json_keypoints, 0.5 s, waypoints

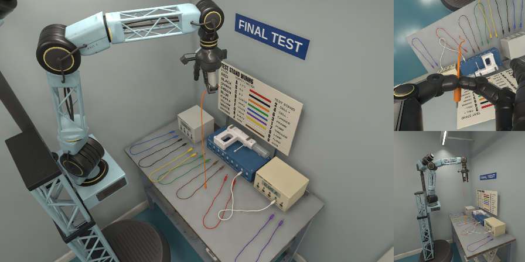R 548 -267 719, 0 0 -100, 48 88 0, 0, tips 0 -13 158, 30 95 176, 0 8 160, -30 95 176. Camera -34 -910 1326, 45 56 -69, 76 -65 -4
{"arm": {"points": [548.3, -267.0, 838.6, 543.4, -275.4, 718.6, 552.9, -257.8, 718.6], "thumb": [0.0, -12.7, 158.0], "index": [30.3, 94.9, 176.4], "middle": [0.0, 7.6, 160.3], "ring": [-30.3, 94.6, 176.5]}}

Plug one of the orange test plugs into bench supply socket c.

{"arm": {"points": [472.1, -224.7, 745.7, 468.6, -233.9, 625.7, 477.1, -215.8, 625.8], "thumb": [0.0, -4.8, 153.0], "middle": [0.0, -5.2, 152.4], "ring": [-30.3, 95.2, 176.0]}}
